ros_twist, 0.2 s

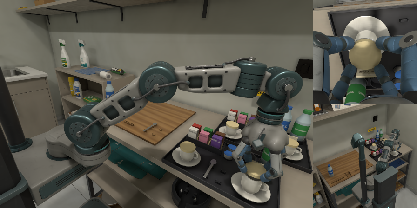R 320 -625 965, 3 -6 -100, 77 64 -2, 55, tips 0 -37 157, 37 0 157, 0 38 157, -36 0 157. Base. Camera -165 -596 1319, 75 54 -39, 59 -80 3

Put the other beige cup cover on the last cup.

twist: {linear: {x: -0.002, y: 0.006, z: -0.052}, angular: {x: -0.22, y: -0.12, z: 0.00}}
gripper: {position: 0.041}
thumb: {thumb_x: 0.000, thumb_y: 0.000, thumb_z: 0.000}
index: {index_x: 0.000, index_y: 0.000, index_z: 0.000}
middle: {middle_x: 0.000, middle_y: 0.000, middle_z: 0.000}
ring: {ring_x: 0.000, ring_y: 0.000, ring_z: 0.000}
cmd_vel: {linear: {x: 0.000, y: 0.000}, angular: {z: 0.00}}
